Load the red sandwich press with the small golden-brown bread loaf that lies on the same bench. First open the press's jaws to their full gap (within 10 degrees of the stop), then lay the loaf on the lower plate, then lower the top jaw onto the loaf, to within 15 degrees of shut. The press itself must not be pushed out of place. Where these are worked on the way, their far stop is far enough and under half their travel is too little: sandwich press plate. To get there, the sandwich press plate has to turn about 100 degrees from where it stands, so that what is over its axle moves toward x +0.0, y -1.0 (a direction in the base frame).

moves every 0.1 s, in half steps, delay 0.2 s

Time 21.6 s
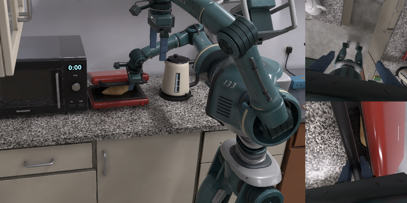C526 R484694685484588544474453584022e559621688 L510597539500600500475500597110e559565488

R502514496
hold
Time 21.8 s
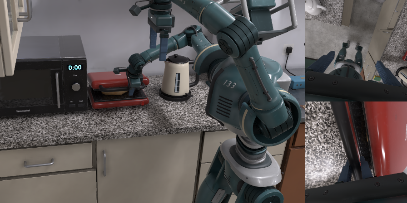C526 R484699683486589542474455586022e557623688 L510597539500600500475500597110e559565488

hold
R500500500499500501524
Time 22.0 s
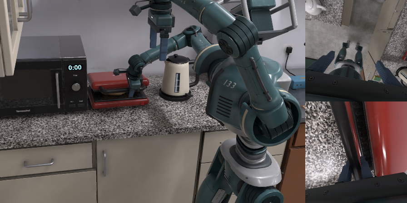C526 R484700683486590542474456586022e556624688 L510597539500600500475500597110e559565488

R500498497
R500496497
R502492496
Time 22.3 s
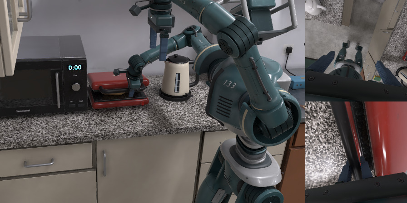C526 R484700683486590542474456586022e556623688 L510597539500600500475500597110e559565488

R505478490
R507458483500500500505
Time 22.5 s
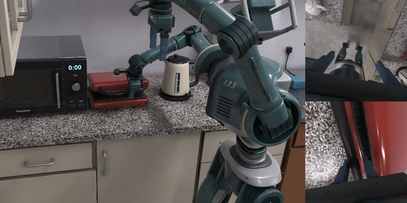C526 R484700683486590541474456586040e557623688 L510597539500600500475500597110e559565488

R510434475
R510416469499500499513
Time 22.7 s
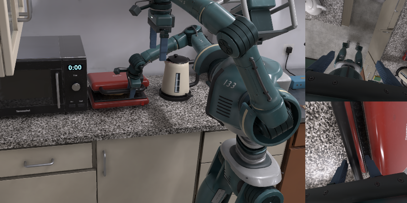C526 R485698682486590541474456586046e557623688 L510597539500600500475500597110e559565488

R509406476
R507406483500500500510
